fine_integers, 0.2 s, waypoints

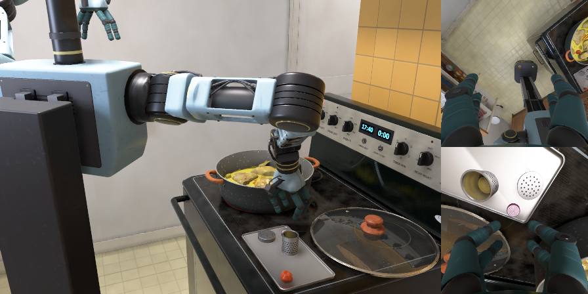R 321 -463 998, 16 -7 -98, 44 90 0, 42, tips 19 -29 131, 19 29 131, -19 28 131, -19 -28 131. L 452 218 1460, 0 0 -100, 0 -100 0, 112, tips 19 66 131, 19 -66 131, -19 -66 131, -19 66 131. Base. Camera -644 -611 1535, 88 32 -34, 34 -94 -2
32105,-46344,99809,6714,28942,-541,4248,1865,-2937,13120,1857,2932,13139,-1857,2850,13114,-1857,-2849,13114,45161,21850,146019,-31402,-2,13,11170,1857,6609,13105,1857,-6608,13104,-1857,-6608,13104,-1857,6612,13102,0,0,0

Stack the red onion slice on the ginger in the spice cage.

32128,-46362,99824,6682,28937,-538,4207,1865,-2923,13118,1857,2932,13132,-1857,2839,13091,-1857,-2840,13091,45134,21862,146022,-31416,-14,-6,11170,1857,6609,13105,1857,-6608,13104,-1857,-6608,13104,-1857,6612,13102,8,0,5
